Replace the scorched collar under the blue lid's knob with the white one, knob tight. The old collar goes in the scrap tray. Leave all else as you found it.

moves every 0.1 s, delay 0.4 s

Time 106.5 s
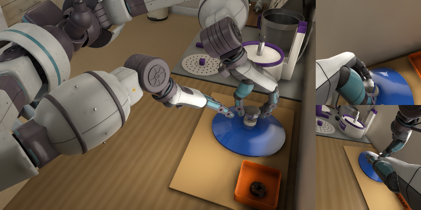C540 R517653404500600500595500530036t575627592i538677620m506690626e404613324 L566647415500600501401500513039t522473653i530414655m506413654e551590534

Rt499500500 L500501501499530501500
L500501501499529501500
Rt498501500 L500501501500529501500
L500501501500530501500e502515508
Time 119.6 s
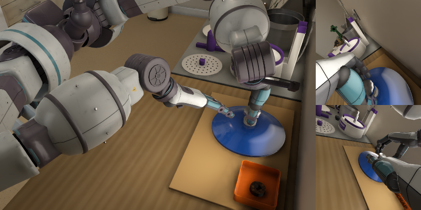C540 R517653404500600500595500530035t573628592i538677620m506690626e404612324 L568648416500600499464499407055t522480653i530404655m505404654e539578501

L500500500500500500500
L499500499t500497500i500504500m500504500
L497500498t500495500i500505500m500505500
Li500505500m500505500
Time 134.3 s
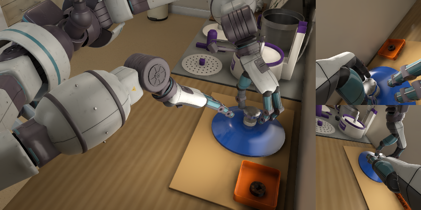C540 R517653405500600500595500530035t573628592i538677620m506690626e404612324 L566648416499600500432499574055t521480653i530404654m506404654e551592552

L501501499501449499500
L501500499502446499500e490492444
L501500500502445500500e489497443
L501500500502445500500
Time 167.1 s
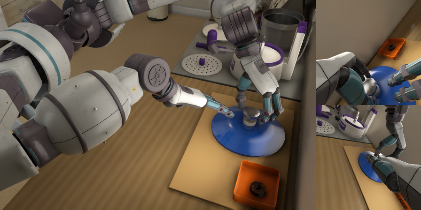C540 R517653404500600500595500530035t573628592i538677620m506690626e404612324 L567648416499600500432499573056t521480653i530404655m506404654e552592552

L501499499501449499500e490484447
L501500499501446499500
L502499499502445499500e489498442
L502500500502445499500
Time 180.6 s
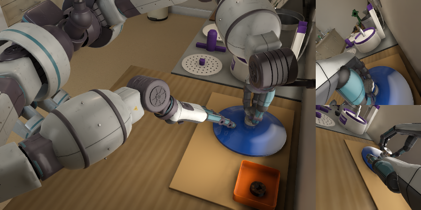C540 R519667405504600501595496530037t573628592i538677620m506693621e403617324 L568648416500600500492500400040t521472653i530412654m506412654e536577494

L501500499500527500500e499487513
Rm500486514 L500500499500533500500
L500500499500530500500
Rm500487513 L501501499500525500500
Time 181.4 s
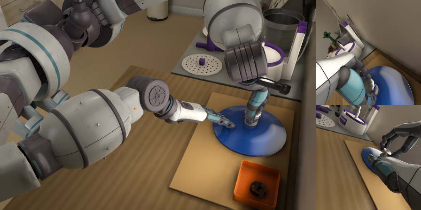C540 R520666405505600501595495530035t573628592i538677620m506690625e403617324 L567649416500600500441500419039t523472653i530412654m505413654e536571502

Rm500487513 L501501500500521500500
L501501499500520500500
Rm500487513 L500501499500513500500t494474493m502508498
hold
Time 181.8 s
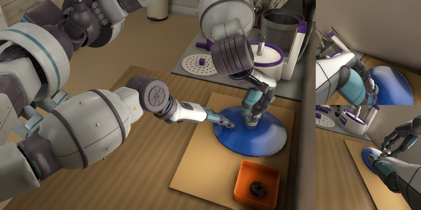C540 R519666405505600501595495530035t573628592i538677620m506690625e403617324 L567649416500600500419500441038t526471653i530412654m505414654e538569510

R500507499 Lt492475493
hold
Lt491475493
hold
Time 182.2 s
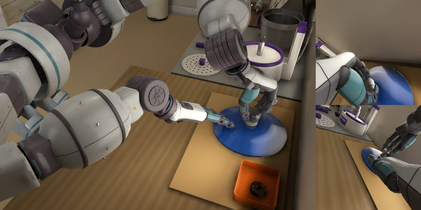C540 R520666405505600501595495530035t573628592i538677620m507690625e403617324 L567649416500600500408500461038t527471653i530412654m505414654e541572517

hold
L501502500t490475493
Rm499486513
Rm498486513
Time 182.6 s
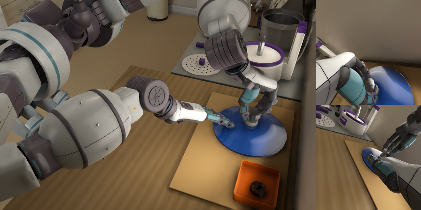C540 R520666405506600501595494530035t573628592i538677620m507690626e402617324 L567649416500600500408500460038t526471653i530412654m505414654e541572517

hold
hold
R499509498m498486513 L501502500500506500500t490475492
R499510498m497486514 L501502500500511500500
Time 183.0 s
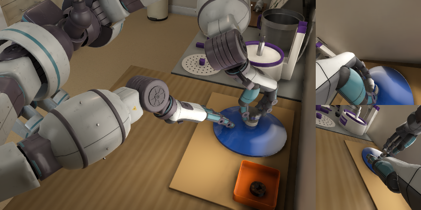C540 R520666405506600501595494530035t573628592i538677620m507689626e402617324 L567649415500600500408500460038t525471653i530412654m505414654e541572517

L501502500500514500500e508510517
L501502500500513500500t489475492e511517517
Rm497486514 L501501500500509500500
hold
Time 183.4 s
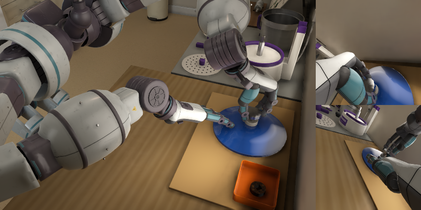C540 R519666405506600501595494531035t573628592i538677620m508690625e402617324 L567649415500600500407500465038t525471653i530412654m505414654e541572518

Rm496486514
Lt488475492
Rm496485515
L501502500499506501500
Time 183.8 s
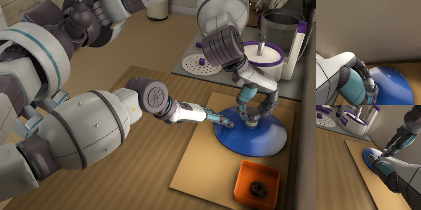C540 R519667405506600501595494531035t573628592i538677620m507690625e402618324 L567649415500600500403500477038t525471653i530412654m505414654e544576523

L501501500500511501500
Rm495485515 L501501501500514500500
L501501500500514500500e507511517
hold
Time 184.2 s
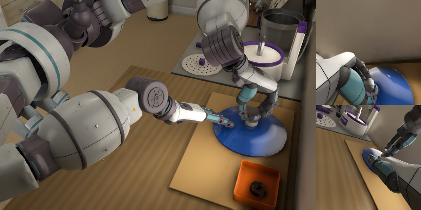C540 R519667405506600501595494531035t573628592i538677620m507690625e402618324 L567649415500600500402500478038t524471653i530412654m505413654e544576523

L501501500500505501500
hold
Rm495485515
L501501500500503500500
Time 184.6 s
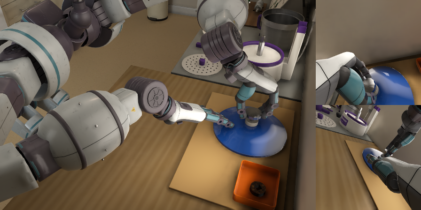C540 R519667405506600501595494531035t573628592i538677620m507690625e402617324 L567649415500600500400500493038t523471653i530412654m505414654e546578527

L501501500500507500500
Rm494485514 L500501501500512500500
Rm494486513 L500501501500514501500
L501501500500513501500
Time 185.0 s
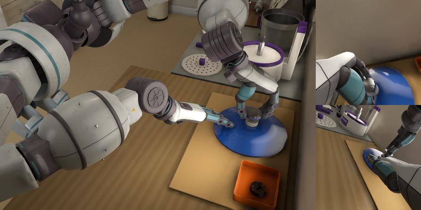C540 R519667405507600501595493532035t573628592i538677620m507690626e402617324 L567649415500600500400500495038t523471653i530412654m505414654e547579528

Rm495485514 L501501500500509500500
Rm495485514
hold
L501501500500503501500
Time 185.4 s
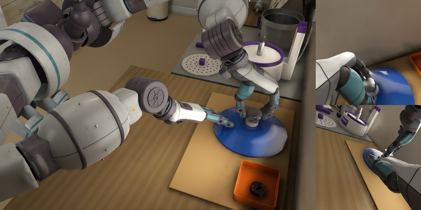C540 R519667405507600501595493532035t573628592i538677620m506690626e402617324 L567649415500600500400500508038t524471653i530411654m505414654e547580532

hold
hold
L500501501500507500500
L500501501500512500500
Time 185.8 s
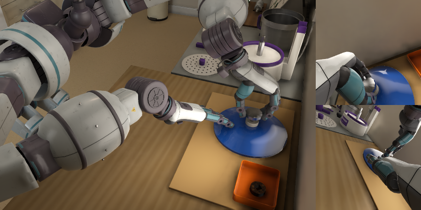C540 R519667405507600501595493532035t573628592i538677620m506689626e402617324 L567649415500600500401500512038t523471653i530411654m505414654e548581533

L500501501500515501500
L500501500500514501500t495477493i500520495m502507497e501502515
R500509498m495486514 L500501499500509500500
L499501498t503480496i499521495m501505498
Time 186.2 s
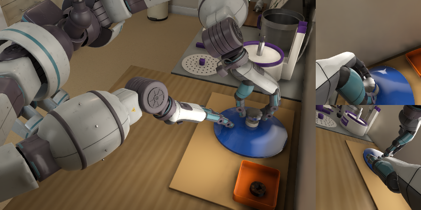C540 R519667405507600501595493532035t573628592i538677620m506689626e402617324 L567649415500600500401500517038t520471653i530410654m506414654e548581534

Lt505481496
Rm496487513
Lt506481496
L499501499500502501500t507480496
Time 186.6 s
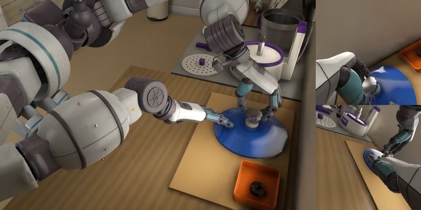C540 R519667405507600501595493531035t573628592i538677620m505689627e401618324 L567649416501600500405501530034t511467651i531410654m507416653e549582539

Rm497487512 L499501499500506501500
Rm497488512 L500501499500510500500t508480495
Rm497488511 L499502499500512500500
L499502499500512500500
Rm498489511 L499502498500508501500
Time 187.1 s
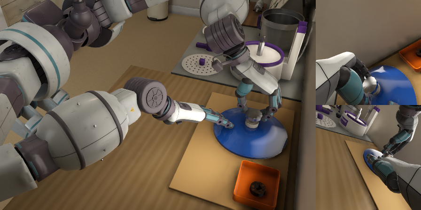C540 R519667405507600501595493531035t573628592i538677620m505689627e401618324 L567649416500600500405500532034t512467651i530410655m507416654e549583540

Rm498489510 L499502498500504501500
Rm499490510
Lt504480495i500524494m500503499
hold
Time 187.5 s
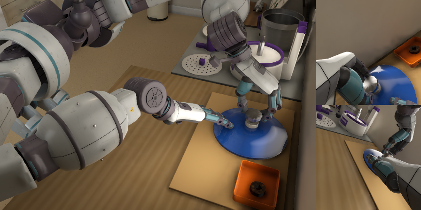C540 R519667405507600501595493531034t573628592i538677620m505688627e401618324 L567649416501600500411500545035t518467652i529408655m507417653e550585544

Rm499490510 L499502499500502500500
Rm499491510 L499502499500506500500
L499502499500511501500
Rm499491510 L499502499500513501500
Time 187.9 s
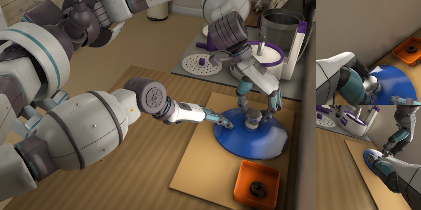C540 R519667405507600501595493530034t573628592i538677620m505688627e401618324 L567649416500600500412500547035t519467652i529408655m507417653e550585544

Rm499491509 L498502499500512500500i500522495e501505509
L498502498500508500500
Rm500492508
Li501525494
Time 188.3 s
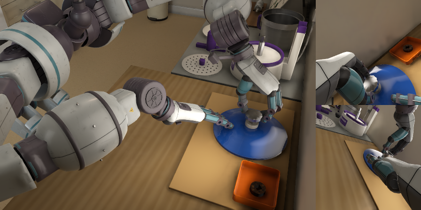C540 R519667405507600501595492530035t573628592i538677620m506689627e401618324 L567649416500600500417500556035t521468652i529408655m507418653e550587546

Rm500492508 L497502498500502501500
Rm499493507
Rm499493507 L498502499500502501500i502523495
L497502499500506501500
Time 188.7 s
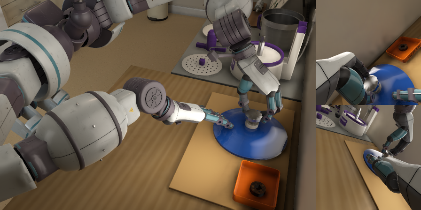C540 R519667405508600501595492530034t573628592i538677620m506688627e401618324 L568649416501600500421500562033t521466652i528407655m507418653e550588548

L497502498500511501500i501524494m500501500
Rm499494507 L497502498500514501500i501523495e501505508
L497501498500513501500
L497501498500509500500
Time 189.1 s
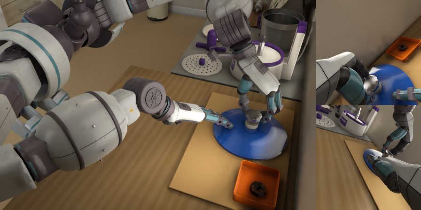C540 R519667405508600501595492530035t573628592i538677620m507689627e401618324 L568649416500600500422500563033t521466652i528407655m507418653e550588549

Rm498494507 L496502498
hold
hold
R503504499m497494506
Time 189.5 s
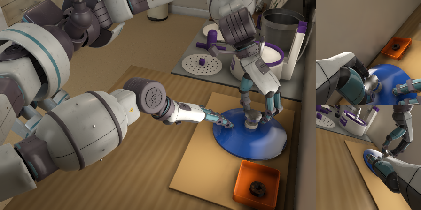C540 R519667405508600501595492530035t573628592i538677620m507689626e401618324 L568649416501600500433500574032t522465652i528407655m507419653e551590551

R504501500m497493507
R505499500m497494505 Lt500484495i502525494
R504498500m497495505
Lt499485496m499503499
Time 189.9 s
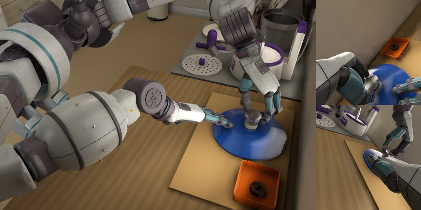C540 R519667405507600501595492530035t573628592i538677620m507690626e401618324 L568649416501600500434501575032t522465652i528407655m507419653e551591552

R502502499m497498502
Rm497497503
Rm497498502
hold
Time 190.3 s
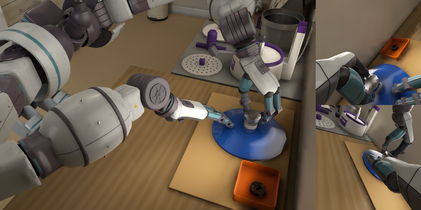C540 R520664405505600501595495530033t573628592i538677620m507686629e403616324 L568649416501600500434501575031t522465652i529407655m507419653e551591552

Lt500488497i500519496
Rm496499502 Lt500496499i500506499
Rm496499501 L498501498501501501500t500501500i500499500
Rm497500500 L499501494501500501500m500499500
L500501490500498501500t500501500m500498500
Rm498500500 L500501491500492500500t501500500i500499500
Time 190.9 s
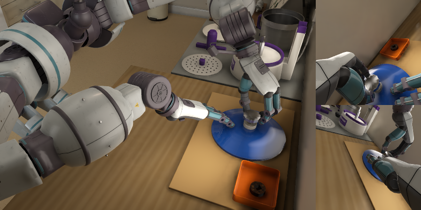C540 R520664405504600501595496531034t573628592i538677620m507687628e404616324 L567649416501600500434501575030t521465652i529408655m506422652e551591552

L500501495500485500500t503500500i500497500m500496500
Rm500499501 L500500497500477500500t505505500i500494500m500490501e496485482
L501500497500469500500t506509500i500494500m500486502
Rm501499502 L501500497500461500500t505509501e493480464
